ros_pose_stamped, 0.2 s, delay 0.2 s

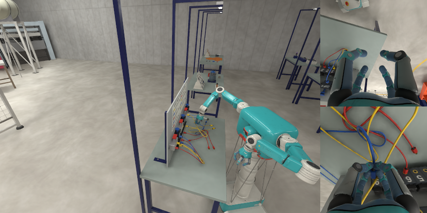R 410 -481 145, 16 -12 -98, 98 16 14, 12, tips 0 -9 123, 7 0 123, 0 16 122, -17 0 123. L 378 268 319, 20 -5 -98, -54 83 -15, 44, tips 0 28 123, 29 0 123, 0 -29 123, -29 0 123. Base. Camera 1036 988 1230, -11 -87 -48, -99 13 -2
right_pose: {position: {x: 0.4102, y: -0.4809, z: 0.1453}, orientation: {x: 0.650, y: 0.753, z: 0.008, w: 0.101}}
right_gripper: {position: 0.0124}
right_thumb: {thumb_x: 0.0000, thumb_y: -0.0094, thumb_z: 0.1234}
right_index: {index_x: 0.0069, index_y: 0.0000, index_z: 0.1229}
right_middle: {middle_x: 0.0000, middle_y: 0.0164, middle_z: 0.1223}
right_ring: {ring_x: -0.0174, ring_y: 0.0000, ring_z: 0.1229}
left_pose: {position: {x: 0.3778, y: 0.2678, z: 0.3191}, orientation: {x: -0.290, y: 0.951, z: -0.053, w: 0.089}}
left_gripper: {position: 0.0438}
left_thumb: {thumb_x: 0.0000, thumb_y: 0.0285, thumb_z: 0.1231}
left_index: {index_x: 0.0285, index_y: 0.0000, index_z: 0.1231}
left_middle: {middle_x: 0.0000, middle_y: -0.0288, middle_z: 0.1232}
left_ring: {ring_x: -0.0286, ring_y: 0.0000, ring_z: 0.1231}
base: {forward: 0.0000, left: 0.0000, turn_left: 0.000}

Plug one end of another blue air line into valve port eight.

right_pose: {position: {x: 0.4744, y: -0.4749, z: 0.0798}, orientation: {x: 0.600, y: 0.794, z: 0.015, w: 0.097}}
right_gripper: {position: 0.0000}
right_thumb: {thumb_x: 0.0000, thumb_y: 0.0211, thumb_z: 0.0974}
right_index: {index_x: -0.0308, index_y: 0.0000, index_z: 0.0833}
right_middle: {middle_x: 0.0000, middle_y: -0.0212, middle_z: 0.0898}
right_ring: {ring_x: 0.0221, ring_y: 0.0000, ring_z: 0.0884}
left_pose: {position: {x: 0.3779, y: 0.2675, z: 0.3191}, orientation: {x: -0.290, y: 0.951, z: -0.053, w: 0.089}}
left_gripper: {position: 0.0439}
left_thumb: {thumb_x: 0.0000, thumb_y: 0.0286, thumb_z: 0.1231}
left_index: {index_x: 0.0286, index_y: 0.0000, index_z: 0.1230}
left_middle: {middle_x: 0.0000, middle_y: -0.0288, middle_z: 0.1233}
left_ring: {ring_x: -0.0288, ring_y: 0.0000, ring_z: 0.1231}
base: {forward: 0.0001, left: 0.0000, turn_left: -0.001}
